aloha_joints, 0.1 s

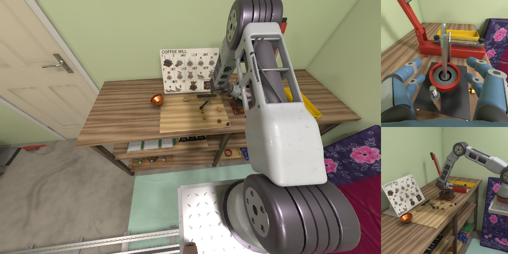R joints 2 62 94 88 -64 63, 821 -249 132, 18 -90 -39, -98 -19 1, 87, tips 19 -52 147, 18 51 146, -18 52 147, -18 -51 146. Torso joints 550. Base. Head -6 54. Camera 195 183 672, 58 -6 -81, -10 -99 0
[0.038, 1.079, 1.637, 1.535, -1.115, 1.100, 0.69, 0.019, -0.052, 0.147, 0.018, 0.051, 0.146, -0.018, 0.052, 0.147, -0.018, -0.051, 0.146, 0.550, 0.000, 0.000, 0.000, -0.101, 0.949]

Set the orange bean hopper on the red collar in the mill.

[-0.037, 1.017, 1.691, 1.601, -1.142, 1.086, 0.78, 0.019, -0.058, 0.147, 0.018, 0.058, 0.146, -0.018, 0.058, 0.147, -0.018, -0.058, 0.146, 0.550, 0.000, 0.000, 0.000, -0.102, 0.948]
